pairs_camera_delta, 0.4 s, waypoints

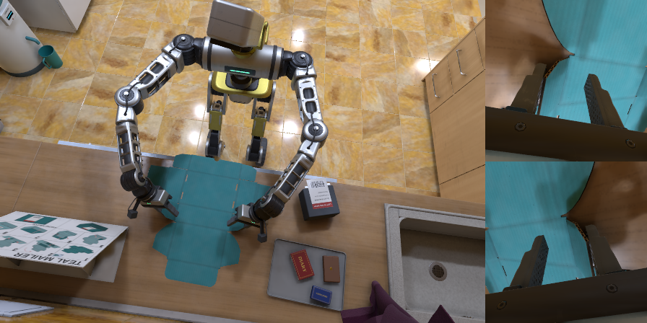R -269 189 1077, 40 62 68, -88 4 48, 45. L -23 233 1075, -57 45 69, -82 -34 -45, 46. Base. Camera 1120, 5 -37 -93

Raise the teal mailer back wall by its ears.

R: position x=+2 y=+0 z=+0 rotation rx=+0.4 ry=-2.2 rz=+0.9 grip=-1 | L: position x=-2 y=+0 z=+0 rotation rx=-0.1 ry=+2.1 rz=-0.8 grip=-1 | base forward=+0 left=+0 turn_left=+0.0
